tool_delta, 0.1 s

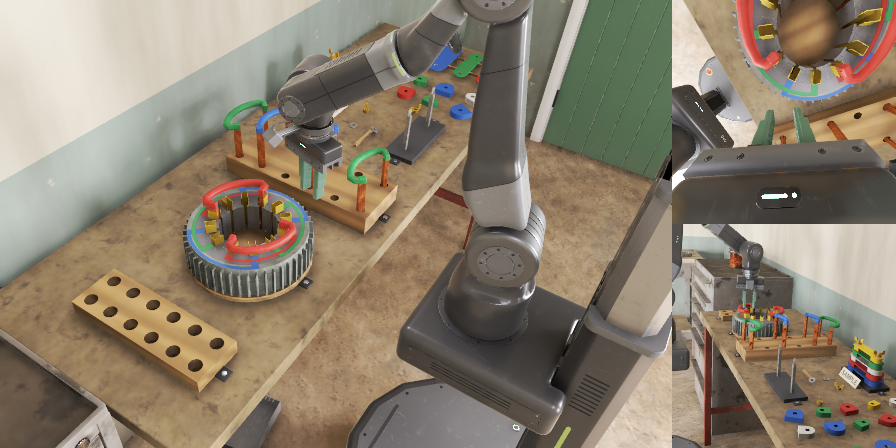R -11 732 905, 0 100 -2, -66 1 75, 27. Base. Camera 891, 3 67 74, 100 -5 0

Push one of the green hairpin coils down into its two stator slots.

R441516499499499488500 B500500500
